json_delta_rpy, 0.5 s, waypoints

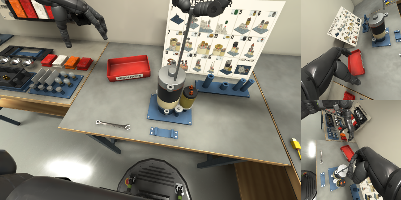R 351 -4 1182, -8 11 -99, 61 79 4, 1, tips 18 34 107, 19 56 108, 7 44 68, -10 41 61, -21 40 55. L 458 278 1064, 0 -1 -100, -57 82 -1, 94, tips 15 8 124, 24 -101 125, 6 -102 125, -10 -41 66, -21 -39 59. Base. Camera 139 16 1265, 53 11 -84, 17 -98 -2

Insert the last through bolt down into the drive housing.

{"right": {"position": {"x": -5.7, "y": 9.8, "z": -17.0}, "rotation": {"roll": -1.2, "pitch": -0.1, "yaw": 0.3}, "grip": 0.00, "thumb": {"thumb_x": 0.2, "thumb_y": 3.2, "thumb_z": -1.6}, "index": {"index_x": 0.8, "index_y": -4.6, "index_z": -2.6}, "middle": {"middle_x": 0.0, "middle_y": 0.0, "middle_z": 0.6}, "ring": {"ring_x": -0.3, "ring_y": 0.4, "ring_z": 0.0}, "little": {"little_x": 0.5, "little_y": 0.0, "little_z": -0.1}}, "left": {"position": {"x": 0.2, "y": -0.9, "z": 0.0}, "rotation": {"roll": 0.1, "pitch": 0.0, "yaw": 0.0}, "thumb": {"thumb_x": 0.1, "thumb_y": -0.1, "thumb_z": 0.0}, "index": {"index_x": -0.1, "index_y": 0.5, "index_z": -0.1}, "middle": {"middle_x": 0.0, "middle_y": -0.2, "middle_z": 0.0}, "ring": {"ring_x": 0.0, "ring_y": 0.0, "ring_z": 0.2}, "little": {"little_x": 0.3, "little_y": 0.0, "little_z": 0.0}}, "base": {"forward": 0.1, "left": 0.0, "turn_left": 0.0}}
